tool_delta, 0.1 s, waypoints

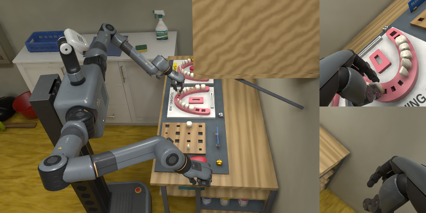R 59 940 580, 0 100 -1, 100 0 1, 13, tips 17 26 123, 25 66 125, 6 44 75, -13 40 67. L 7 1177 1387, 1 100 0, -98 1 18, 2, tips 16 -33 123, 24 -58 125, 6 -45 63, -13 -42 57. Camera 1270, -7 69 72, 100 9 0

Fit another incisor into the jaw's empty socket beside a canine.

R500500500500500499501t500499500i500500500m500499500r500500499 L499500501500500500499t503489497i499510496m500500501r500500500
